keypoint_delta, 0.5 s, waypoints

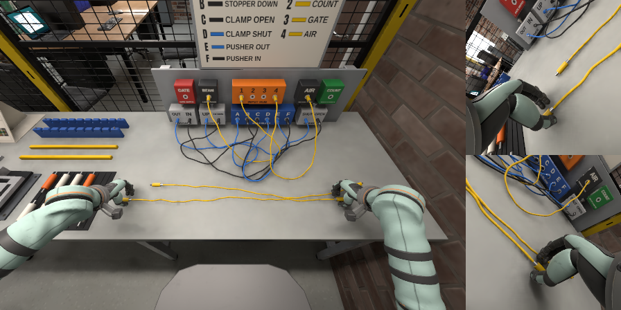R 349 537 242, 5 100 0, -2 0 100, 22, tips 13 22 104, 20 57 105, 5 57 105. L -349 537 243, -5 100 -1, 1 0 -100, 23, tips 13 -22 105, 20 -57 105, 5 -57 105. Base. Head 0 45. Camera 553, 0 78 62, 100 0 0

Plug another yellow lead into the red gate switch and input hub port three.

R500504499499501504500501495t500502500i500497500m501498500 L500505499500499505500499496t500497500i500503500m501503500
